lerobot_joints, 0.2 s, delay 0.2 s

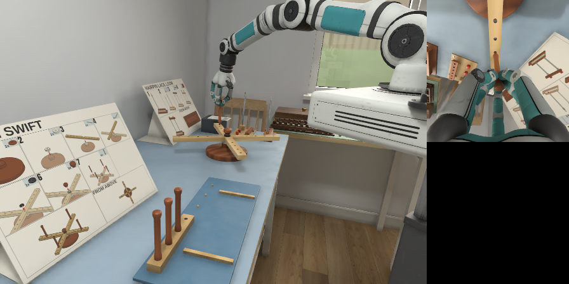R joints 5 70 41 0 57 -17, 850 -71 197, 21 -2 -98, 96 21 21, 9, tips 0 -12 146, 12 -4 147, 8 10 146, -6 10 147, -11 -3 147. Torso joints 774. Camera -209 736 428, 77 -56 -31, -58 -81 4
{"j1.pos": 5.2, "j2.pos": 69.6, "j3.pos": 40.8, "j4.pos": 0.1, "j5.pos": 57.1, "j6.pos": -17.5, "grip.pos": 5, "thumb_x.pos": 0.0, "thumb_y.pos": -12.1, "thumb_z.pos": 146.4, "index_x.pos": 12.5, "index_y.pos": -3.6, "index_z.pos": 147.3, "middle_x.pos": 8.2, "middle_y.pos": 10.5, "middle_z.pos": 146.2, "ring_x.pos": -6.3, "ring_y.pos": 9.7, "ring_z.pos": 147.1, "little_x.pos": -10.5, "little_y.pos": -3.2, "little_z.pos": 146.8, "t1.pos": 774.2}

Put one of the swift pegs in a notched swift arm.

{"j1.pos": 5.2, "j2.pos": 66.7, "j3.pos": 46.3, "j4.pos": -0.1, "j5.pos": 52.5, "j6.pos": -17.4, "grip.pos": 0, "thumb_x.pos": 1.0, "thumb_y.pos": -2.5, "thumb_z.pos": 141.2, "index_x.pos": -3.5, "index_y.pos": 1.2, "index_z.pos": 137.4, "middle_x.pos": 3.0, "middle_y.pos": 4.3, "middle_z.pos": 142.1, "ring_x.pos": 3.5, "ring_y.pos": -2.7, "ring_z.pos": 138.1, "little_x.pos": 2.3, "little_y.pos": -0.3, "little_z.pos": 139.7, "t1.pos": 774.2}
